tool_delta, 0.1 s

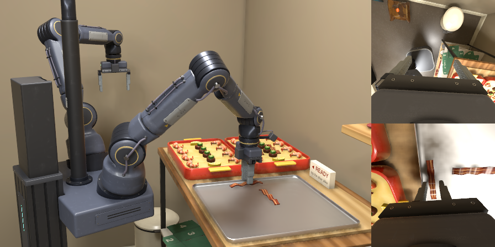R 215 559 1389, 0 100 0, 31 0 -95, 30. L -318 336 1909, 0 100 0, 95 0 31, 110. Base. Camera 601, 0 25 97, 100 0 0

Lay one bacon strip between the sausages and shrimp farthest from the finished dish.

R500500510 L500500500 B500500500
